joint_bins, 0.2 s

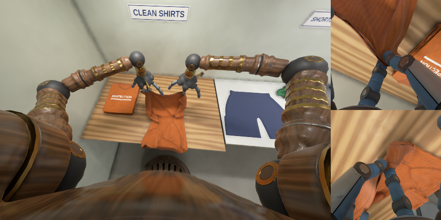R joints 36 87 -104 109 77 -75 -91, 648 -89 1039, 9 2 -100, -97 23 -8, 0, tips 0 -11 182, 116 0 177, 1 7 183, -116 0 176. L joints 51 71 -92 113 68 -90 48, 642 188 1040, 9 -5 -100, -97 23 -10, 0, tips 0 6 181, 116 0 177, -3 -10 183, -127 0 172. Torso joints 471. Base. Head 5 60. Camera 105 6 1698, 49 4 -87, 9 -100 0

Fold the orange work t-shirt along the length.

126 126 128 121 128 129 123 0 128 128 128 128 128 128 128 128 128 128 128 128 126 127 128 121 128 130 124 0 128 128 128 128 128 128 128 128 128 128 128 128 128 128 128 128 128 128
